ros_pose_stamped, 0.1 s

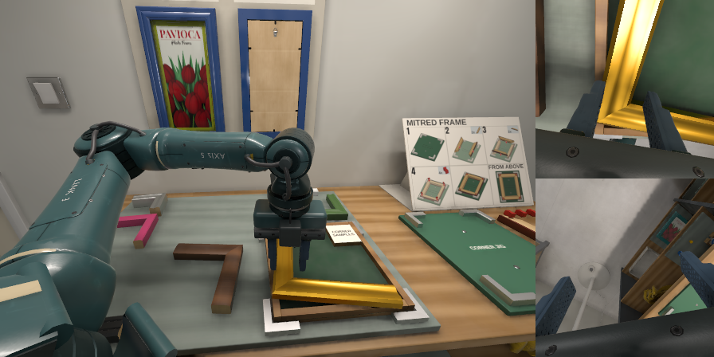R 323 -355 337, 0 0 -100, 0 100 0, 110. L 357 205 70, 4 0 -100, 56 -83 2, 41. Base. Head 37 24. Camera 103 56 366, 73 56 -40, 61 -79 0
right_pose: {position: {x: 0.3231, y: -0.3555, z: 0.3366}, orientation: {x: 0.001, y: -1.000, z: 0.000, w: 0.000}}
right_gripper: {position: 0.1100}
left_pose: {position: {x: 0.3574, y: 0.2053, z: 0.0698}, orientation: {x: 0.955, y: 0.294, z: 0.017, w: 0.004}}
left_gripper: {position: 0.0413}
base: {forward: 0.0000, left: 0.0000, turn_left: 0.000}
head: {pan: 0.654, tilt: 0.416}

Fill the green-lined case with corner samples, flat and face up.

right_pose: {position: {x: 0.3231, y: -0.3554, z: 0.3367}, orientation: {x: 0.001, y: -1.000, z: 0.000, w: 0.000}}
left_pose: {position: {x: 0.3570, y: 0.1966, z: 0.0701}, orientation: {x: 0.990, y: 0.140, z: 0.010, w: 0.000}}
left_gripper: {position: 0.0556}
base: {forward: -0.0001, left: 0.0001, turn_left: 0.000}
head: {pan: 0.653, tilt: 0.416}
